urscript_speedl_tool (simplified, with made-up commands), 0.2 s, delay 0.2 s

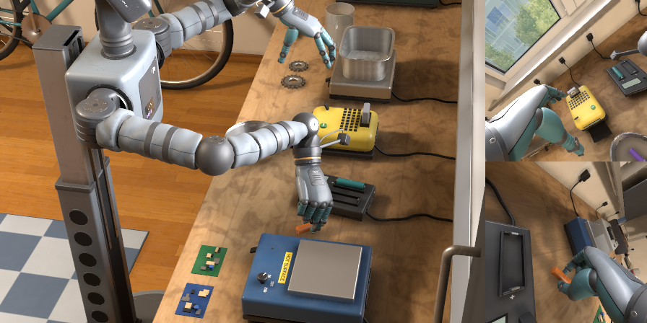R 97 1213 1363, -25 96 -11, 40 0 -92, 5, tips 16 32 124, 16 60 126, 7 45 63, -10 43 56, -22 42 51. L 107 998 1721, 0 100 0, -97 0 23, 96, tips 15 12 123, 21 -106 124, 4 -106 125, -13 -107 122, -28 -104 102. Camera 2102, -3 60 80, 100 5 0

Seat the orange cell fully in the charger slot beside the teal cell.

right: speedl(in_tool([-0.003, -0.005, 0.028, 0.09, -0.01, 0.43]), a=5)
right: rq_move(255)
right: set_thumb([0.000, 0.000, 0.000])
right: set_index([0.000, 0.000, 0.000])
right: set_middle([0.000, 0.000, 0.000])
right: set_ring([0.000, 0.000, 0.000])
right: set_little([0.000, 0.000, 0.000])
left: speedl(in_tool([0.000, 0.000, 0.000, 0.00, 0.00, 0.00]), a=5)
left: rq_move(0)
left: set_thumb([0.000, 0.000, 0.000])
left: set_index([0.000, 0.000, 0.000])
left: set_middle([0.000, 0.000, 0.000])
left: set_ring([0.000, 0.000, 0.000])
left: set_little([0.000, 0.000, 0.000])
